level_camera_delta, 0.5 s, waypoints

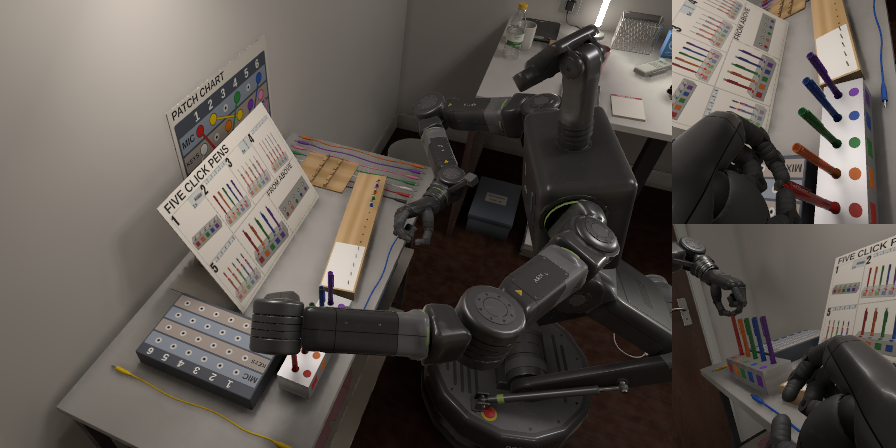R 177 840 787, -15 45 -88, -88 -46 -8, 4, tips 17 33 106, 18 61 108, 6 43 74, -10 40 66, -21 39 60. L -77 759 490, 0 100 1, 14 1 -99, 0, tips 18 -35 106, 20 -54 108, 7 -44 68, -10 -41 60, -22 -40 55. Base. Camera 1695, 0 70 71, 100 0 0

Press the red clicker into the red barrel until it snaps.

R500500500t500500500i500499500m500500500r500499500l500500500 L499505500500500500501t500499500i500501500m500500499r500500500l500500500 B500500500
